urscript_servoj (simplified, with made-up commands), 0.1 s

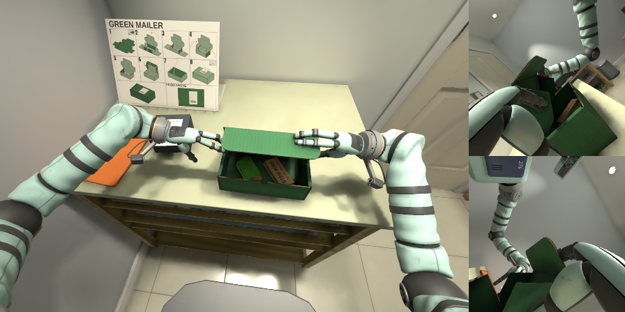R joints 31 23 3 98 146 -97 -50, 459 -111 983, 15 86 -48, -27 50 82, 81, tips 12 -11 103, 17 91 103, 3 89 105. L joints 38 52 -24 103 135 -69 -40, 465 124 924, 3 -53 -85, -5 84 -53, 81, tips 12 10 103, 17 -88 105, 3 -90 105. Torso joints 213. Base. Head 7 43. Camera 158 10 1328, 60 9 -79, 12 -99 -2
right: servoj([0.5360, 0.4072, 0.0584, 1.7162, 2.5536, -1.6956, -0.8757])
right: rq_move(0)
right: set_thumb([0.012, -0.011, 0.103])
right: set_index([0.017, 0.091, 0.103])
right: set_middle([0.003, 0.089, 0.105])
left: servoj([0.6596, 0.9135, -0.4257, 1.8003, 2.3543, -1.2103, -0.7035])
left: rq_move(0)
left: set_thumb([0.012, 0.010, 0.103])
left: set_index([0.017, -0.088, 0.105])
left: set_middle([0.003, -0.090, 0.105])
set_torso([0.213])
set_base([0.000, 0.000, 0.0000])
set_head([0.1201, 0.7505])

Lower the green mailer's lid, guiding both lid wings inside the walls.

right: servoj([0.5152, 0.3996, 0.0490, 1.7116, 2.5897, -1.7912, -0.9831])
right: set_thumb([0.012, -0.010, 0.103])
right: set_index([0.018, 0.090, 0.104])
left: servoj([0.6239, 0.8991, -0.4297, 1.8046, 2.3345, -1.2030, -0.7308])
left: set_thumb([0.013, 0.010, 0.104])
left: set_index([0.018, -0.090, 0.105])
left: set_middle([0.003, -0.091, 0.105])
set_base([0.000, 0.000, 0.0002])
